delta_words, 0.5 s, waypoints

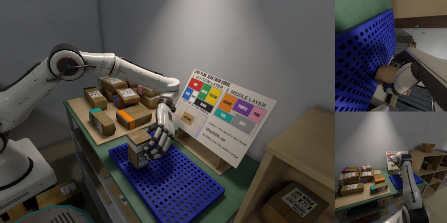R -51 522 570, -67 65 -37, 55 9 -83, 69, tips 22 23 176, 30 113 178, 5 114 178, -18 113 172, -39 112 155. Base. Camera 625, 4 51 86, 100 -8 0

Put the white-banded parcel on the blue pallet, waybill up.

R left 1 down 16 near 4 tipnear 1 tipleft 1 open 4t500497500i500503500m500503500r500502500l500503500 B500500500
